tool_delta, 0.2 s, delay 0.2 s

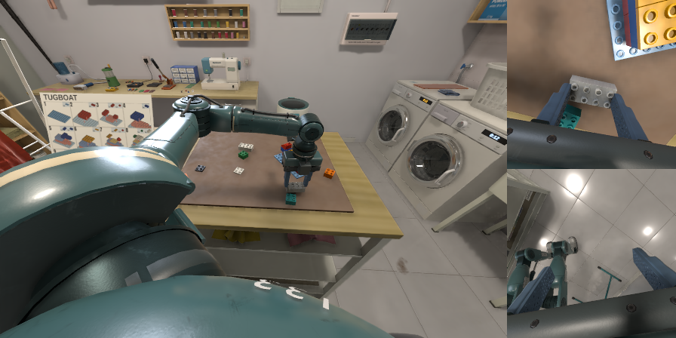R 485 233 -183, 0 100 0, 71 0 -71, 110. L 147 422 409, -1 100 -1, 100 1 4, 57. Base. Head 45 41. Camera 462, 0 66 75, 100 0 0

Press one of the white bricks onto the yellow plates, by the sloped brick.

L504500466500500493490
